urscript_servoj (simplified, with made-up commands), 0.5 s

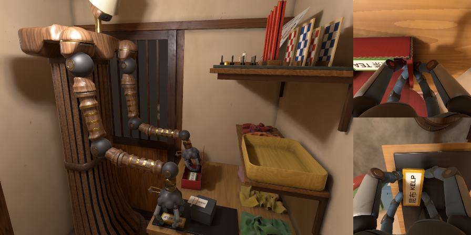R joints 6 6 -2 83 0 -89 -49, 580 -284 848, 0 0 -100, 72 70 0, 75, tips 0 -45 179, 54 2 178, 1 49 178, -48 -1 178. L joints -3 0 1 89 -2 -69 -41, 632 234 858, 34 2 -94, -70 68 -24, 11, tips 0 14 179, 17 -3 178, 2 -17 179, -14 1 177. Torso joints 644. Base. Camera 814 -1073 1624, -25 93 -26, 97 26 2
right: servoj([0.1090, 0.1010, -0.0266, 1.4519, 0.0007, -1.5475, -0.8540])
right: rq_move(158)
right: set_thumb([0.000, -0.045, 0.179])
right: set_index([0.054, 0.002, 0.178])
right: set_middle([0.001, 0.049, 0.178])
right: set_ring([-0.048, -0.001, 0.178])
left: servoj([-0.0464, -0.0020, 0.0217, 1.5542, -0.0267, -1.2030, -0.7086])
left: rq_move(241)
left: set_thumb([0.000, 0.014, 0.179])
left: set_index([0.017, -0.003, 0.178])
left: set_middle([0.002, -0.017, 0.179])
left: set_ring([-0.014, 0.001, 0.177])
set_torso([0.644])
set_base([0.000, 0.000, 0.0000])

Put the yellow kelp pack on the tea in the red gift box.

right: servoj([0.1086, 0.0934, -0.0265, 1.5590, 0.0002, -1.6458, -0.8542])
right: rq_move(177)
right: set_thumb([0.000, -0.037, 0.176])
right: set_index([0.045, -0.002, 0.177])
right: set_middle([-0.002, 0.037, 0.175])
right: set_ring([-0.039, 0.001, 0.176])
left: servoj([-0.0462, -0.0031, 0.0219, 1.5557, -0.0256, -1.2024, -0.7085])
left: rq_move(255)
left: set_thumb([0.002, 0.006, 0.175])
left: set_index([0.005, 0.006, 0.171])
left: set_middle([-0.006, -0.004, 0.171])
left: set_ring([-0.007, -0.006, 0.174])
set_base([0.000, 0.000, 0.0004])
